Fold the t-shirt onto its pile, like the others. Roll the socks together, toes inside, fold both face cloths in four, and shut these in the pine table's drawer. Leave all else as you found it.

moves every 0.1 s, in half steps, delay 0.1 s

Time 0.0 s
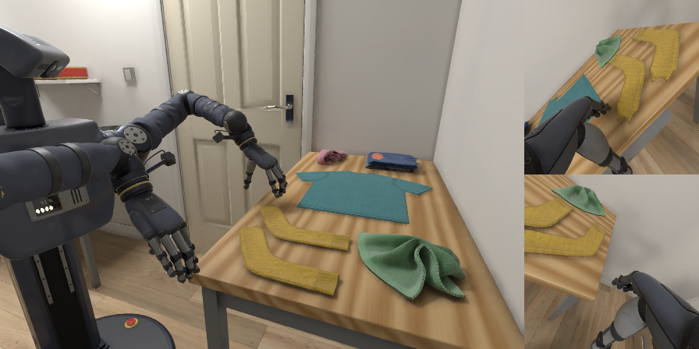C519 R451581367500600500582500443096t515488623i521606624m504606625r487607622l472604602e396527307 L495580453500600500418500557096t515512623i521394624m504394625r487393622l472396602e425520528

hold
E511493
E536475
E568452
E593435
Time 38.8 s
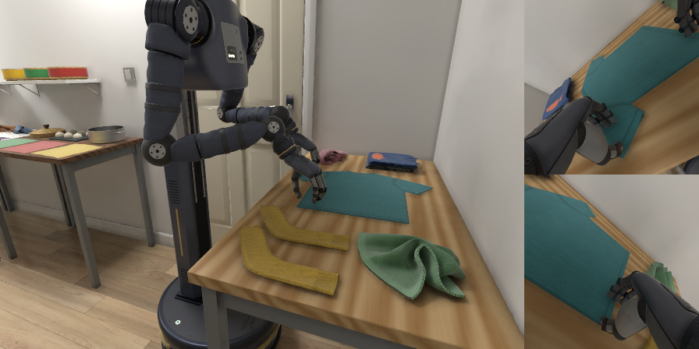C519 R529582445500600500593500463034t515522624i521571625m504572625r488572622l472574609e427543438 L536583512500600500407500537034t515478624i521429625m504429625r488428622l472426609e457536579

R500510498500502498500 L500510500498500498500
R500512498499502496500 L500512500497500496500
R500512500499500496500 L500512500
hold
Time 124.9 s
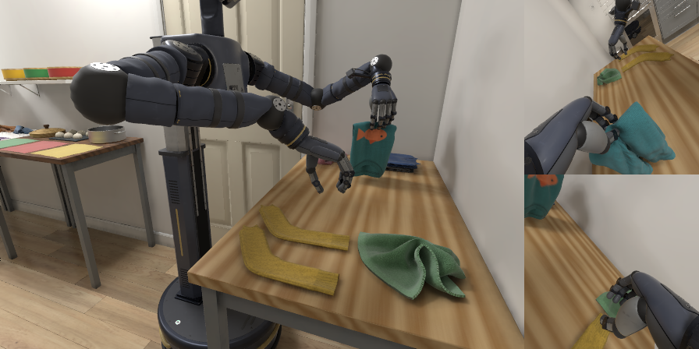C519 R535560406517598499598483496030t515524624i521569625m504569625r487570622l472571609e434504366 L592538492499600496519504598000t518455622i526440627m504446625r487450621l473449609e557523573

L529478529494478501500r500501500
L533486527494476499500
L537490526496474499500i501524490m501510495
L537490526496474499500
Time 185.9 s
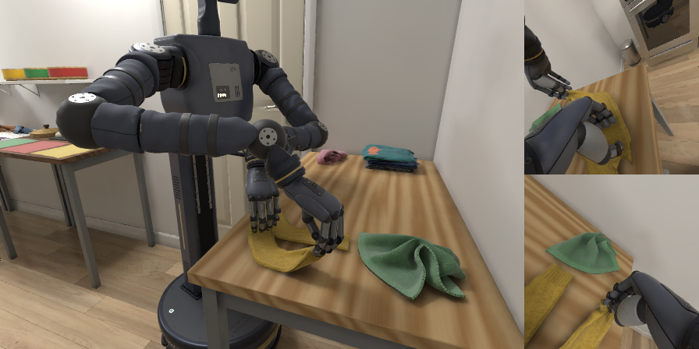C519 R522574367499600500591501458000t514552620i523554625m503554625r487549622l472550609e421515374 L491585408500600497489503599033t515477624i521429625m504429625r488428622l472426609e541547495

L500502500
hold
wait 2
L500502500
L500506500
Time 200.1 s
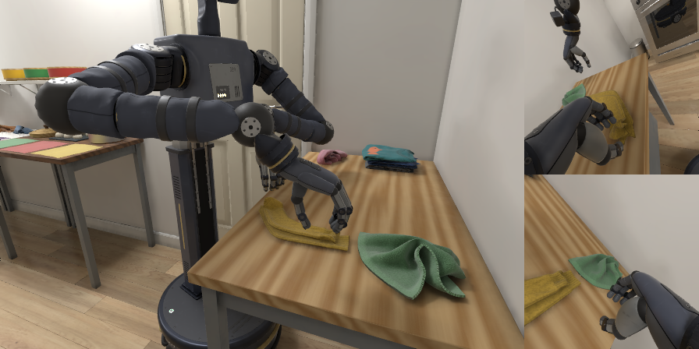C519 R521563367509600499599491495034t515522624i521571625m504572625r487572622l472574609e414508372 L498573446502600491480509598034t515478624i521429625m504429625r488428621l472426609e553551524

hold
hold
R497504520499486504500
R491508538497472508500
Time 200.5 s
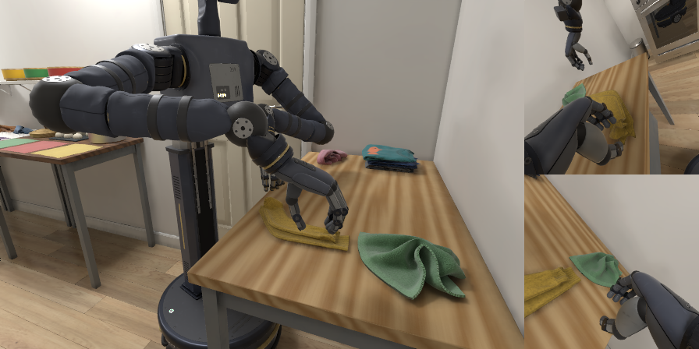C519 R520563366509600500600491496034t515522624i521571625m504572625r487572622l472574609e413508372 L498574446502600492480509598034t515478624i521429625m504429625r488428621l472426609e553551524

R491508546497466508500
R491510546497466508500
R491510546497468508500
R491510546497468508500
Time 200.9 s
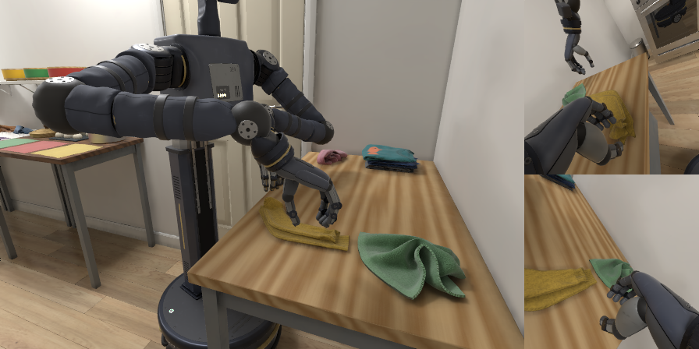C519 R518564375503600499598497520034t515522624i521571625m504572625r487572622l472574609e414509372 L498574446502600492480509598034t515478624i521429625m504429625r488428621l472426609e553551524

R491510546498466509500
R491510546497468510500e521498498
R492508544496468509500e521496498
R492508544497468508500e523502499
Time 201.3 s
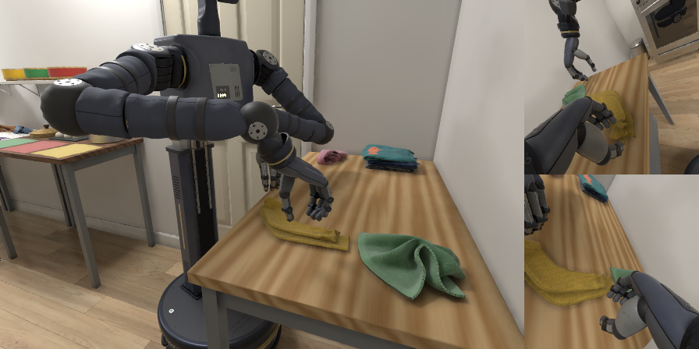C519 R515567385497600496590504543034t515522624i521571625m504572625r487572622l472574609e418509372 L498573446502600492480509598034t515478624i521429625m504429625r488428621l472426609e553551524

R491510546497468508500e523502499
R491510546497468508500 L500500500
R491508546497468508500
R491510546497468508500
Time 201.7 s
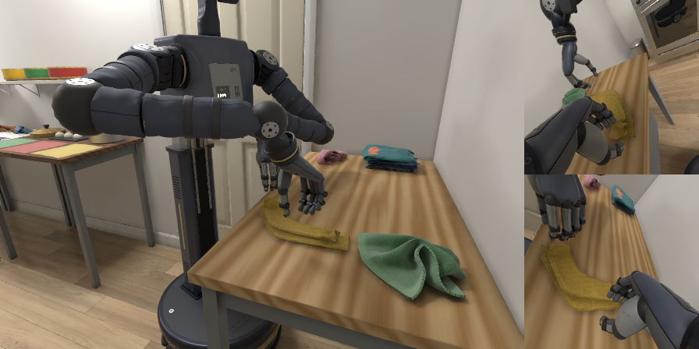C519 R513569395493599492576510564034t515522624i521571625m504572625r487572622l472574609e422509372 L498574446502600492480509598034t515478624i521429625m504429625r488428621l472426609e553551524

R493516537497476508500
R493520530494482508500
R493522527492484507500
R494522528494486505500
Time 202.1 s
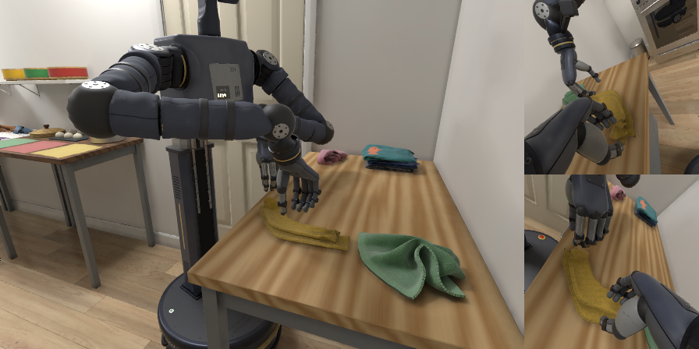C519 R511572403489599487562517577034t515522624i521571625m504572625r487572622l472574609e428511373 L498574446502600492480509598034t515478624i521429625m504429625r488428621l472426609e553551524

R491522528494486505500
R493522527492486504500
R495522516
R499520504499498502500
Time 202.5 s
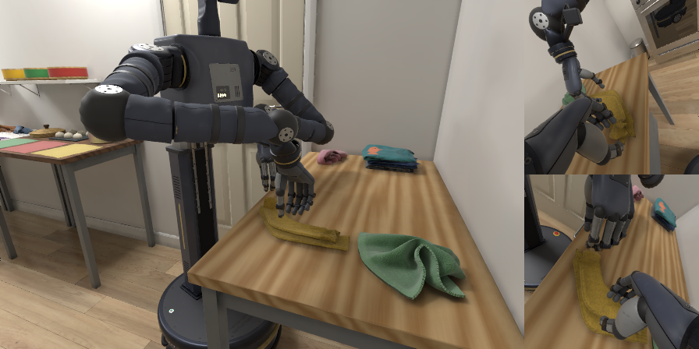C519 R510577409487597480552524582034t515522624i521571625m504572625r487572622l472574609e432512373 L498574446502600492480509598034t515478624i521429625m504429625r488428621l472426609e553551524

R500520500
R500520500
R500518500
R500518500
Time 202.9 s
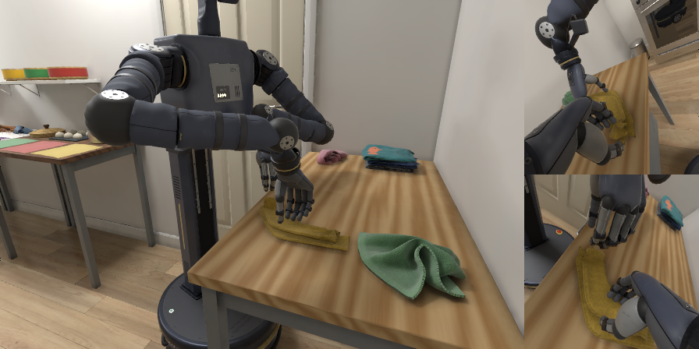C519 R510582410487597479551524582034t515522624i521571625m504572625r487572622l472574609e433515374 L498574446502600492480509598034t515478624i521429625m504429625r488428621l472426609e553551524

R501512496
R500502490
R498498489
R500500490
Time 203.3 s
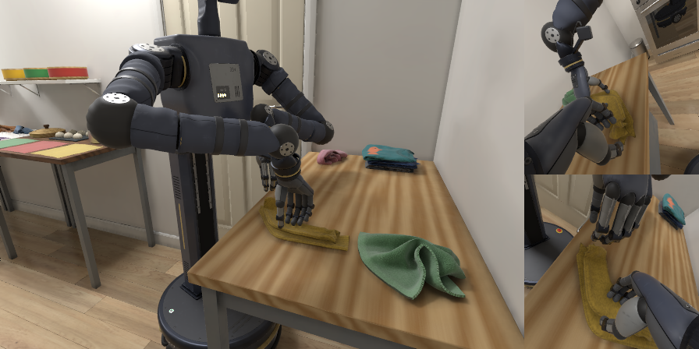C519 R510584409487597479551524583034t515522624i521571625m504572625r487572622l472574609e433516374 L498574446502600492480509598034t515478624i521429625m504429625r488428621l472426609e553551524

R500500490
R500500490
R500500490
R500500490
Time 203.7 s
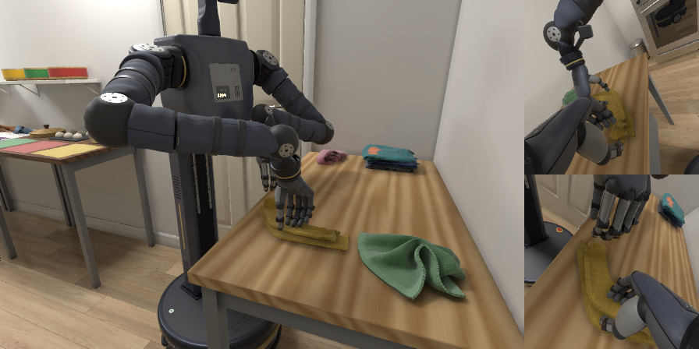C519 R510584406487597479551524582034t515522624i521571625m504572625r487572622l472574609e432515374 L498574446502600492480509598034t515478624i521429625m504429625r488428621l472426609e553551524

R500498490
R500498490
hold
hold
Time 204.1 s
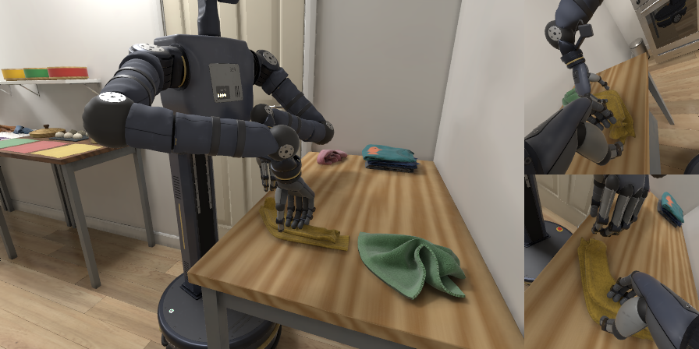C519 R510584404487597479551524582034t515522624i521571625m504572625r487572622l472574609e431515374 L498574446502600492480509598034t515478624i521429625m504429625r488428621l472426609e553551524

R500500500
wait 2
R500502500
hold
R500504500
R498504499
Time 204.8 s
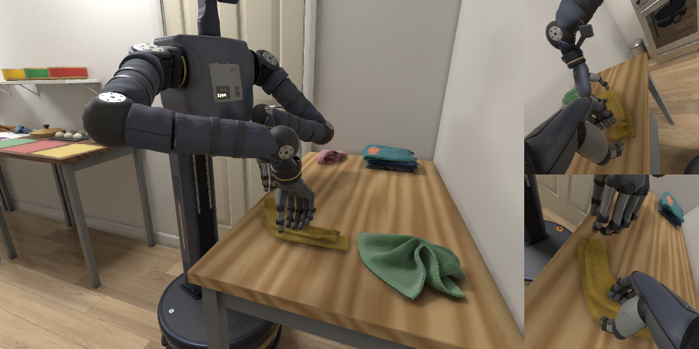C519 R510584404487597479551524582034t515522624i521571625m504572625r487572622l472574609e431515374 L498574446502600492480509598034t515478624i521429625m504429625r488428621l472426609e553551524

R498502496
R500500493
R499500492
R499500492
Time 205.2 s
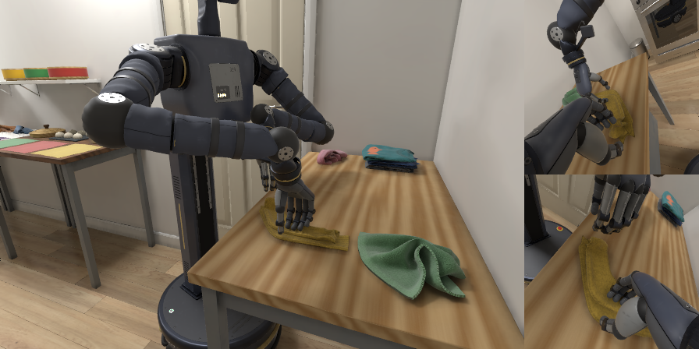C519 R509585403487597479551524582034t515522624i521571625m504572625r487572622l472574609e431515374 L498574446502600492480509598034t515478624i521429625m504429625r488428621l472426609e553551524

R500500490
R500500490
R499500492i501500500e500492497
R499500492
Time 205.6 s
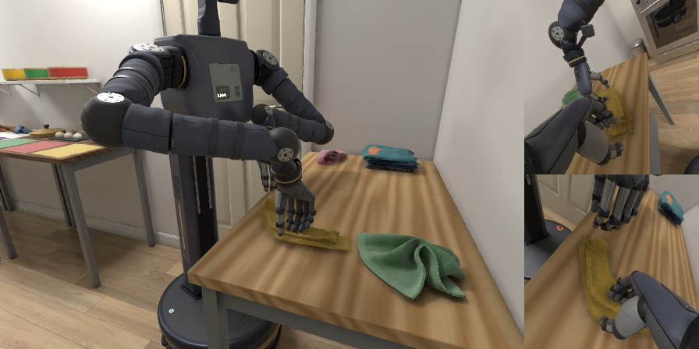C519 R509585401487597479551524582034t515522624i521571625m504572625r487572622l472574609e431515374 L498574446502600492480509598034t515478624i521429625m504429625r488428621l472426609e553551524

R502500491
R500502493
Ri499500500
R498500499
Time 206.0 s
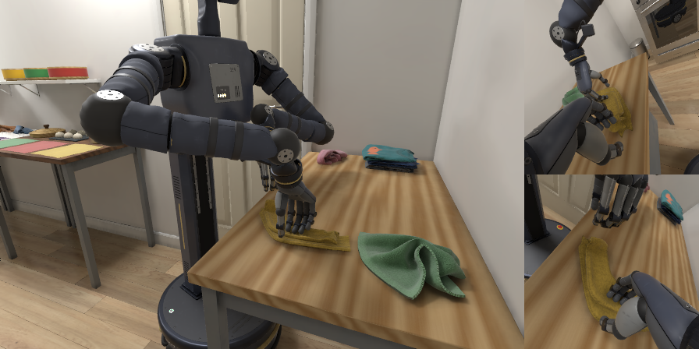C519 R509585399487597480551524582034t515522624i522571625m504572625r487572622l472574609e431514374 L498574446502600492480509598034t515478624i521429625m504429625r488428621l472426609e553551523

hold
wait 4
R500486497
R498472496
R498468496
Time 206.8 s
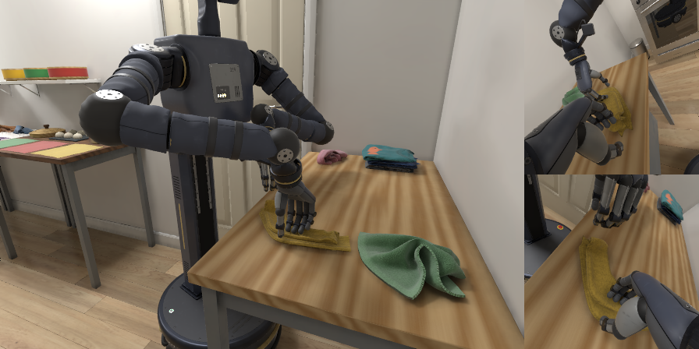C519 R509584399487597479551524582034t515522624i521572625m504572625r487572622l472574609e430514374 L498574446502600492480509598034t515478624i521429625m504429625r488428621l472426609e553551523

R496468495501500498500 L500500500i500499500
R492472484506502495500 L502504491
R486478472510504493500 L504508481m500499500r500499500
R482480467513506492500 L505508476500502500500
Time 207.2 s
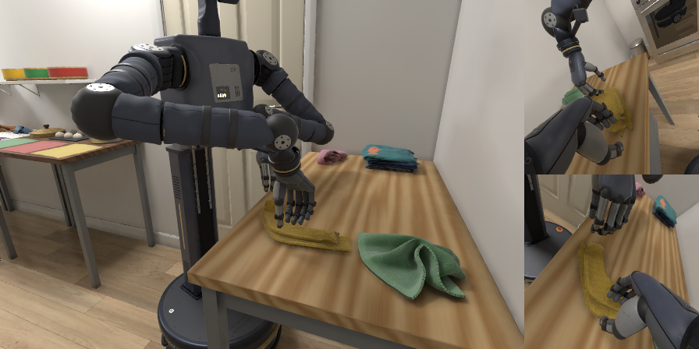C519 R508577397489598481552522583034t515522624i521571625m504572625r487572622l472574609e427511373 L499574445502600492480509598034t515478624i521428625m504429625r488428621l472426609e553551523

R482480467513506492500 L503508475
R482480467514506491500 L505508476
R484480468514506491500 L505508479500502500500t500501500l500499500e503492490
R484480468512506491500 L505508479e504492491
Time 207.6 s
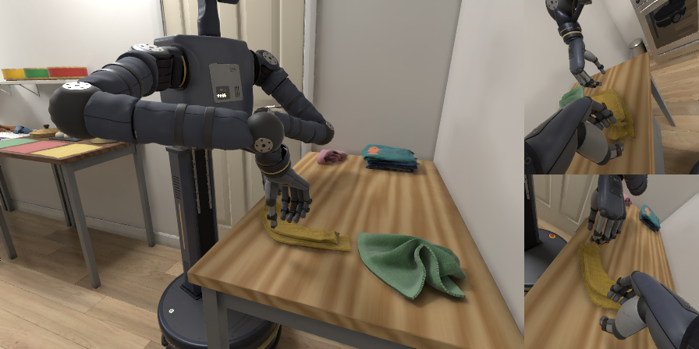C519 R505572390494600492557510582034t515522624i521571625m504572625r487572622l472574609e419511372 L500576440502600492481508598035t515478624i521428625m504428625r488428622l472426609e552551521

R484482471512504491500 L505508479e502496491
R489490482 L502506487
hold
R500500500500500500500
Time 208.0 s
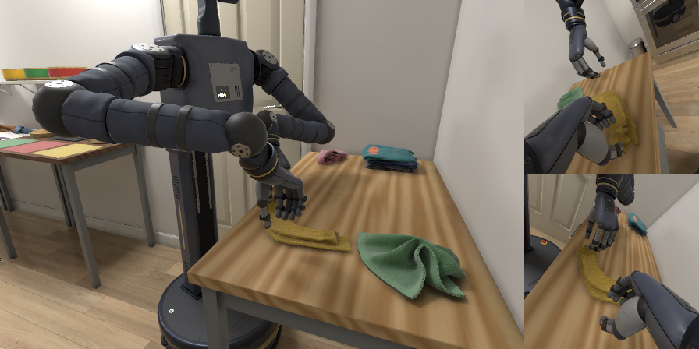C519 R502569384500600500559500580034t515522624i521571625m504572625r487572622l472574609e413510373 L501578436502600492482508598036t515479624i521428625m504428625r488428622l472425609e553549519

hold
L500500500i500499500m500499500r500499500
L501506496
L503512490500502500500t500501500l500499500
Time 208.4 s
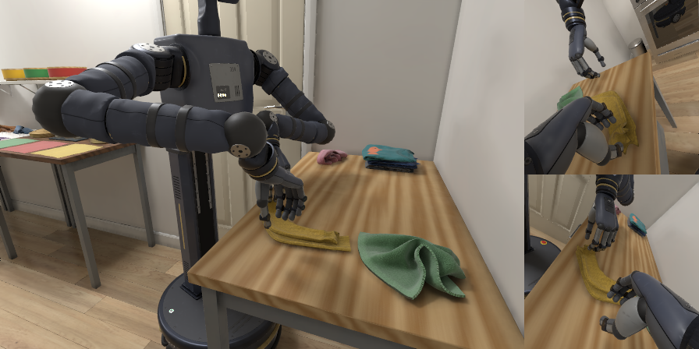C519 R502569384500600500559500580034t515522624i521571625m504572625r487572622l472574609e413510373 L501578436502600492482508598036t515479624i521428625m504428625r488427622l472425609e553549519

L504514488
L504514491
L503516490
L503514490502500501500
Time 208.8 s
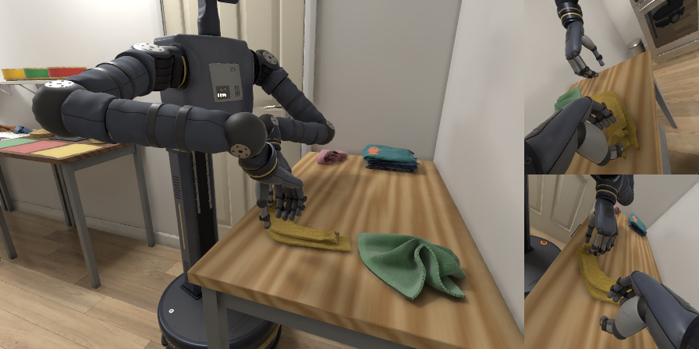C519 R502569384500600500559500580034t515522624i521571625m504572625r487572622l472574609e413510373 L501580433502600492483508598037t515479624i521427625m504427625r488427622l472425609e552550519

L502514494
L501514498
L500514500
L500512500
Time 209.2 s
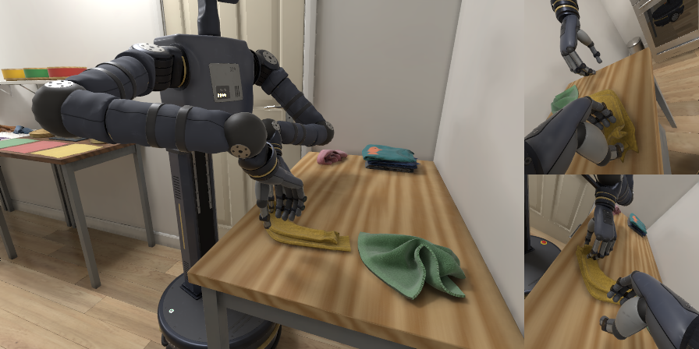C519 R502569384500600500559500580034t515522624i521571625m504572625r487572622l472574609e413510373 L502584432501600493483507598037t515479624i521427625m504427625r488427622l472424609e552550519

hold
L502502501
hold
hold
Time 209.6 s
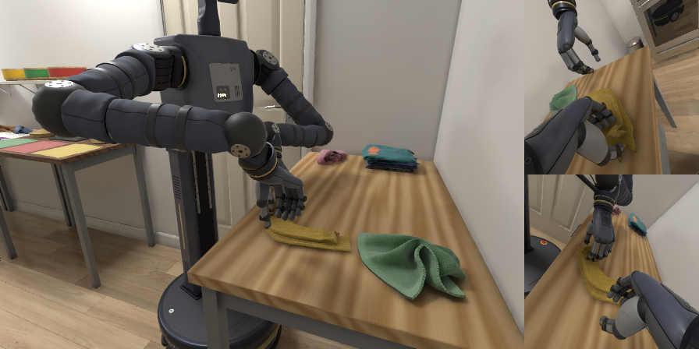C519 R502569384500600500559500580034t515522624i521571625m504572625r487572622l472574609e413510373 L502586432501600493483507598037t515479624i521427625m504427625r488427622l472424609e551551519

hold
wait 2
L500504500
L500506500
L500508500
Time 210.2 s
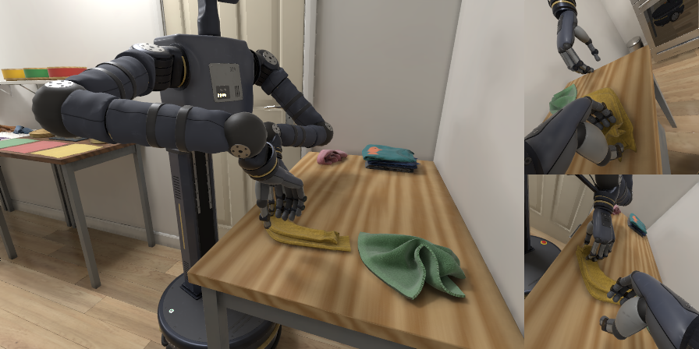C519 R502569384500600500559500580034t515522624i521571625m504572625r487572622l472574609e413510373 L502586432501600493483507598037t515479624i521427625m504427625r488427622l472424609e551551519

L500508500
L500508500
hold
Lt501501501
hold
Lt502501501
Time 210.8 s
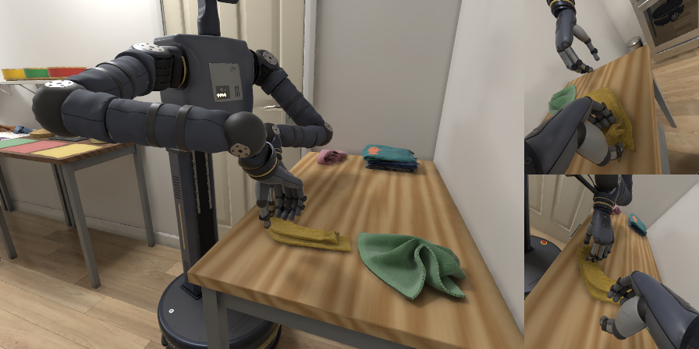C519 R502569384500600500559500580034t515522624i521571625m504572625r487572622l472574609e413510373 L502586432501600493483507598037t514479624i521427625m504427625r488427622l472424609e551551519

L500506500
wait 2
Lt501498500r500504500l500505500
L501506498t501490498i500504499m500502499r500505500
L501506496t502481496i499509499m500505499
L501506496t503471491i499514497m501508498r500503500l500502500
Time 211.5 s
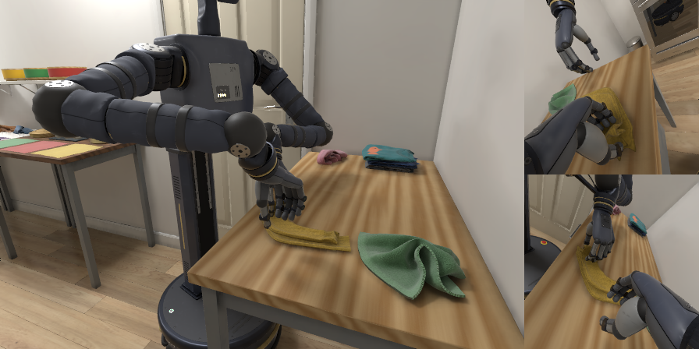C519 R502569384500600500559500580034t515522624i521571625m504572625r487572622l472574609e413510373 L502587431501600493483507598032t515475624i521429625m504428625r488430622l472429609e551551519

L501504496t503472489i499515496m501509498r500503500l500503500
L502504497t502481492i500512496m500508498r500504500l500504500
L502504497t502487495i500511497m500507499r500505500l501505500
L501504496r500504500l501504500
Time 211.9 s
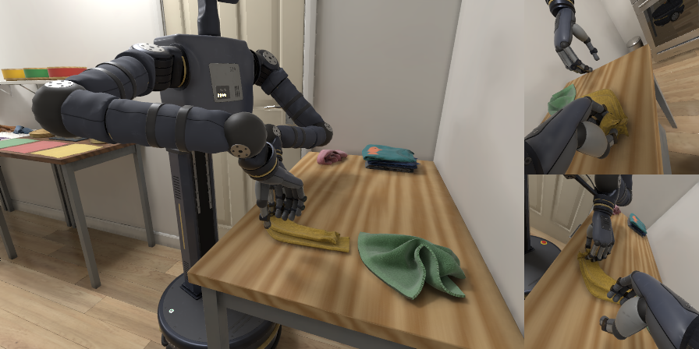C519 R502569384500600500559500580034t515522624i521571625m504572625r487572622l472574609e413510373 L502587430501600492483508598003t517455618i520438623m504437623r488434622l472432609e551551519

L501504496t502486494i500513497m500506499r500504500l500504500
L501506496t502485493i500514496m500506499r500504500l500504500
L501506496t502484493m500506499
L501506496t502483492i499515495m500506498r500503500l500503500
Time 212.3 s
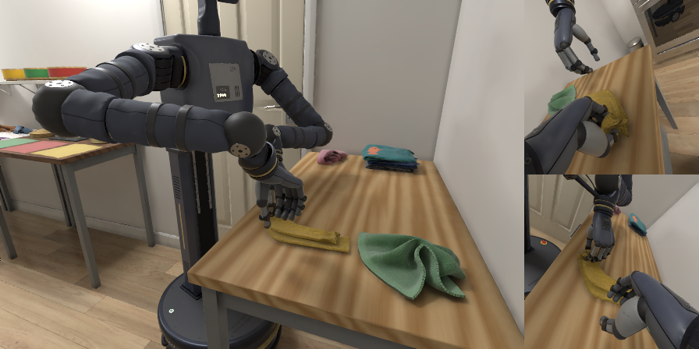C519 R502569384500600500559500580034t515522624i521571625m504572625r487572622l472574609e413510373 L502587429501600492483508598001t517455619i521439624m504440623r488440622l472437609e550551518

Lt501482492m500506498
L501506496i499516495m500507498r500502500l500502500
L502506494t502481491r500502500l500502500
Li499517494m501507498
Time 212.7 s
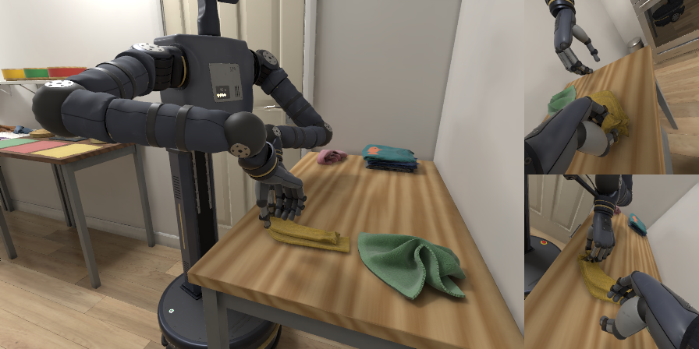C519 R502569384500600500559500580034t515522624i521571625m504572625r487572622l472574609e413510373 L502587429501600492483508598000t517455620i521439625m504441624r488442622l472440609e550551518

L502508497t502480490i499517494r500502500l500502500
Lm501507498
L501506498m500507497
Lt502479489i499518493r500501500l500501500
Lm500508497
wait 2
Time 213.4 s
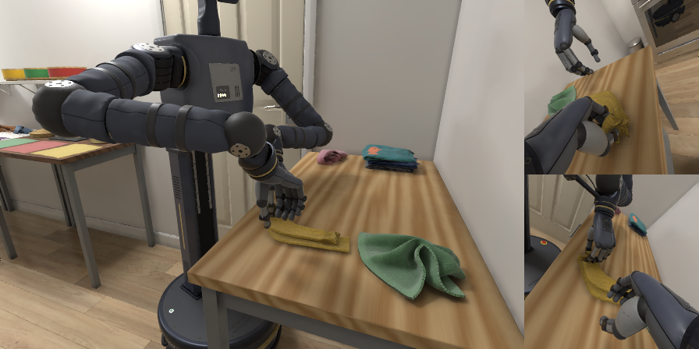C519 R502569384500600500559500580034t515522624i521571625m504572625r487572622l472574609e413510373 L502587428501600492483508598000t518455621i522439625m504442624r488445622l472443609e550551517

Lt501478489r500501500
Ll500501500
hold
R494498488 L501504498507500500500
R483496470500502500500 L501498496518500503500i498519493
R478496456 L503492492525498503500
R476496455 L502488491525498503500t501478489
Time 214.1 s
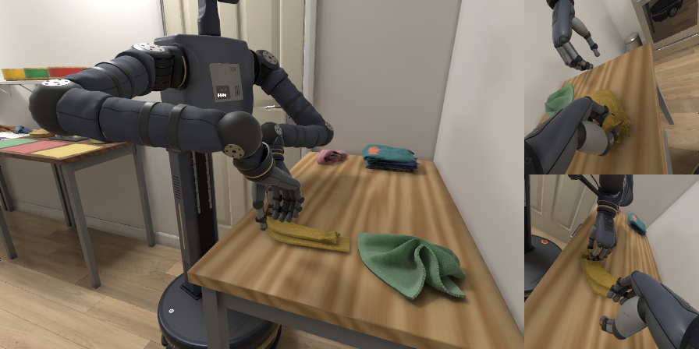C519 R499568380500600500560500580034t515522624i521571625m504572625r487572622l472574609e412510373 L502586428500600500483500598000t518455621i523439625m504442625r488446622l472444609e550550515

R479494462 L502486491525500503500m501508497r500501500l501501500
R484494471 L502488491525500503500t501477488
R488496476e496492499 L501490488524500505500i497520492m501509496
R487496478e497490498 L502490487524500505500r500501500l500501500
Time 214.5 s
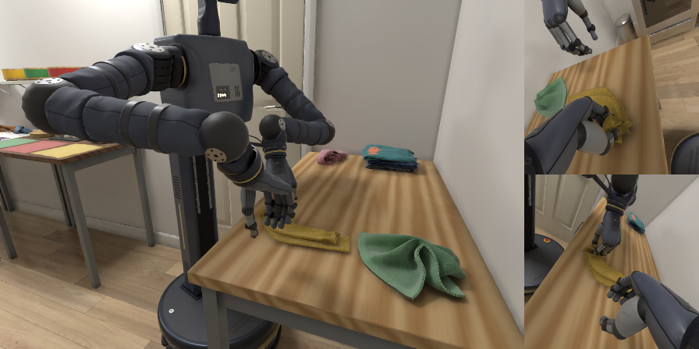C519 R495567372501600500560500580034t515522624i521571625m504572625r487572622l472574609e409509373 L503584427497598519482481597000t518455621i523439626m504443625r488447622l473445609e549547505

R487496478500500503500 L502492487525500503500
R487496478 L501492488525500503500
R490496483 L501494488522500504500
L502498487520500503500t502476488
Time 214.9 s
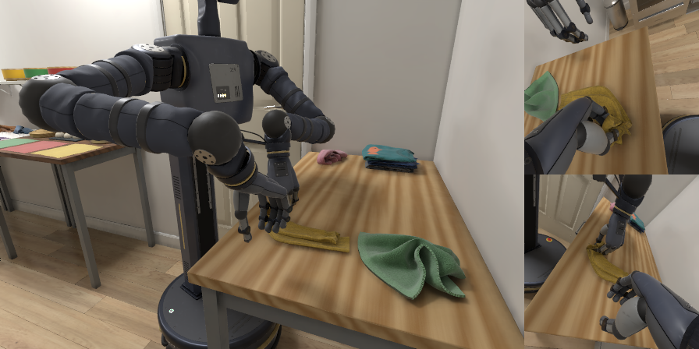C519 R492566367499600500560500580034t515522624i521571625m504572625r487572622l472574609e408507373 L503582424494593537483463591000t517455621i520439626m504443625r488447622l472445609e547543496

L502502487519500504500
L504502488521500505500
L504502488522500504500i500521492e488474466
L502504487520500503500e493464462
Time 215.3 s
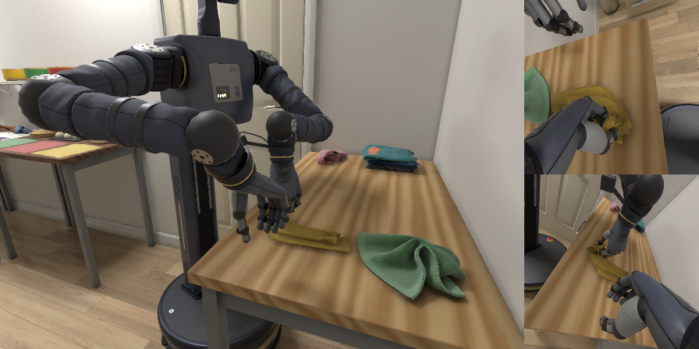C519 R492566367499600500560500580034t515522624i521571625m504572625r487572622l472574609e408507373 L503582422490585551485448584000t517455622i520439626m504443625r488447622l472446609e543540489

L501506488518500503500e495466466
L502506491515500504500m500509496r500501500e493474472
L502506491513500502500t501475487l500501500e491480476
L502508494513500502500e489482477
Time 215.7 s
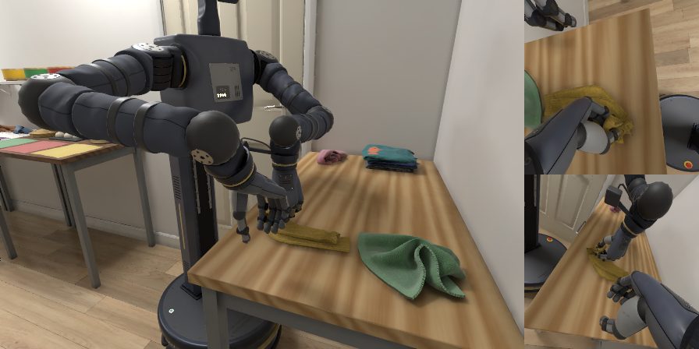C519 R492566367499600500560500580034t515522624i521571625m504572625r487572622l472574609e408507373 L504583420489577562486437576000t518456622i523440626m504444625r488448622l472446609e542533482

L500506493513500502500e487482478
L500506493512500501500
L501506496509500502500i497521492e489488484
hold
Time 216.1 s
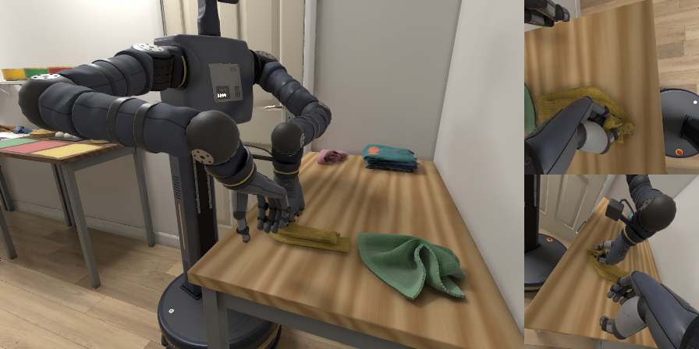C519 R492566367499600500560500580034t515522624i521571625m504572625r487572622l472574609e408507373 L504584419488571569487429570000t518456622i523440626m503445624r488448622l472446609e539530477

R500500500
L500500500t501474486m501508497r500501500
Ll500501500
L498502499494500498500t500477488i496519492m501507497r499500500l500500499
L498502499482500497500t498489496i496512496m501503499r500497500l500497500e526492515
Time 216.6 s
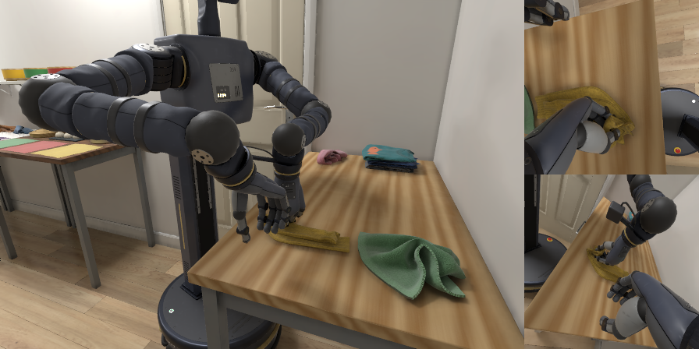C519 R492566367499600500560500580034t515522624i521571625m504572625r487572622l472574609e408507373 L504584419487570570487429569000t519456622i524440626m504446625r488449622l472447609e538528476

L497504500475500497500t496506501i497502499m500496500r500492500l500494500
L497504500474500495500t497508502r500495500l500494500
L497504498474500495500t497513501i499497499m500492500r500492500l500493500e527504525
L498502496474500495500t498508501i499497500m500495501r500497500l500496500
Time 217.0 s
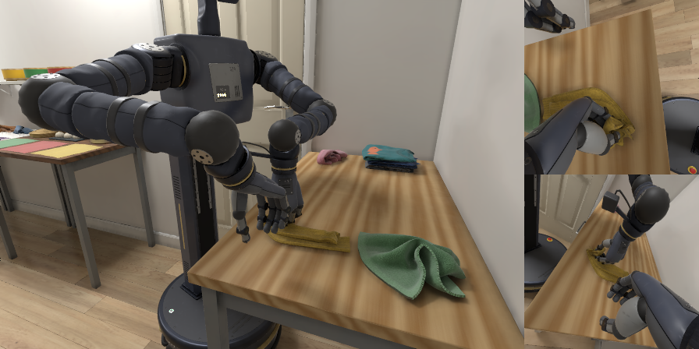C519 R492566367499600500560500580034t515522624i521571625m504572625r487572622l472574609e408507373 L503585418490581558486441580003t516461624i521442625m504444624r487443622l472442609e544528480

L501500496475500497500t499508500i499492500m500490501r500494500l500494500
L501502496475500497500t500501500i500494501m500492502r500497500l500497500
L501502496474500495500t500502500i500491501m500489502r500495500l500495500
L501502496474500495500i500492501m501491502l500497500
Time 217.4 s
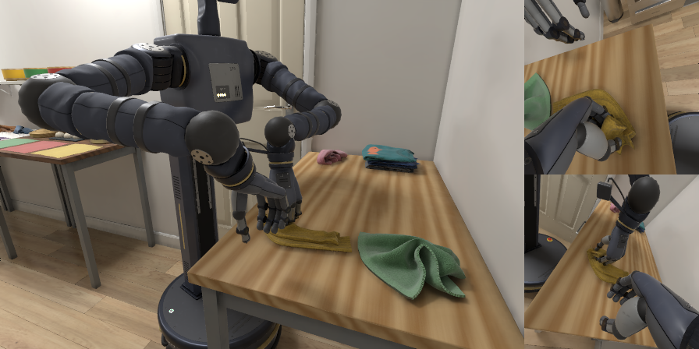C519 R492566367499600500560500580034t515522624i521571625m504572625r487572622l472574609e408507373 L503585416493591541484458590017t515471624i520439624m504438624r487438621l472436609e549529485

L502504497476500495500t500503500i500491501m501490502r500496500l500496500
L504504495476500495500t500502500r500498500l500498500
L504502495475500497500t500503500i501492500m500492501r500497500l500497500
L502502497475500497500i501493500
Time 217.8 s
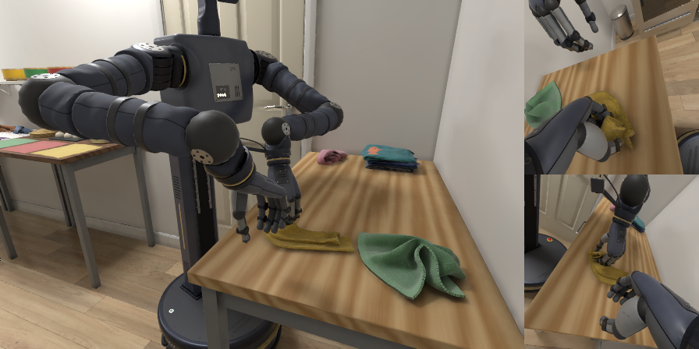C519 R492566367499600500560500580034t515522624i521571625m504572625r487572622l472574609e408507373 L504585415497597523483477596026t515472624i520432625m505431625r487434621l472432609e552532491

L501500498475500497500t500503500i501494500m499495500r500497500l500497500
L501498498475500497500
L501496496478500496500t501498500i500497501r501500500l500499500
L499498494482500497500t501491499i499504500m500504499r500501500
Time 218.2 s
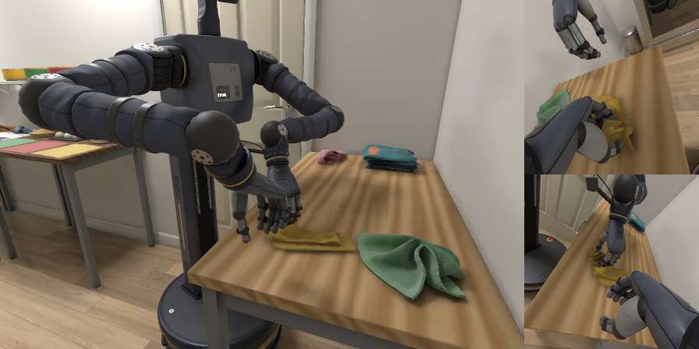C519 R492566367499600500560500580034t515522624i521571625m504572625r487572622l472574609e408507373 L504585413499600504483496598035t514475624i522425625m504424626r487431621l472429609e554535497

L499498494487500498500t502483496i499509499m500507499l500501500
L501498496488500499500t502477492i499514497m500509498e502502507
L501500496488500499500t501485495i500509498r500501500l500502500
L502498494487500498500t500497500i500503500r500502500l500502500
